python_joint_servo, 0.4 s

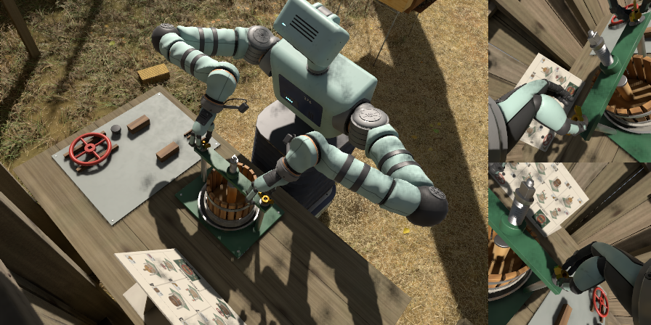R joints 105 57 -59 124 108 -115 118, 496 -68 220, -1 0 -100, 99 14 -1, 16, tips 12 23 104, 18 51 105, 3 51 105. L joints 106 84 -64 131 107 -87 85, 489 168 225, -1 0 -100, -96 30 1, 44, tips 13 -11 105, 17 -67 105, 4 -67 105. Torso joints 123. Base. Camera 870 415 1042, -43 -36 -83, -73 68 8
right.servo_j([1.839, 1.000, -1.021, 2.166, 1.893, -2.012, 2.068])
right.gripper.move(0.016)
right.move_thumb(0.012, 0.023, 0.104)
right.move_index(0.018, 0.051, 0.105)
right.move_middle(0.003, 0.051, 0.105)
left.servo_j([1.850, 1.466, -1.112, 2.284, 1.867, -1.525, 1.484])
left.gripper.move(0.044)
left.move_thumb(0.013, -0.011, 0.105)
left.move_index(0.017, -0.067, 0.105)
left.move_middle(0.004, -0.067, 0.105)
torso.move(0.123)
base.move(0.000, 0.000, 0.000)

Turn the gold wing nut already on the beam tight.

right.servo_j([1.822, 0.904, -1.009, 2.013, 1.835, -2.012, 1.982])
right.gripper.move(0.044)
right.move_thumb(0.013, 0.007, 0.104)
right.move_index(0.018, 0.067, 0.105)
right.move_middle(0.003, 0.067, 0.105)
left.servo_j([1.796, 1.483, -1.102, 2.190, 1.851, -1.473, 1.345])
left.move_index(0.017, -0.068, 0.105)
left.move_middle(0.004, -0.068, 0.105)
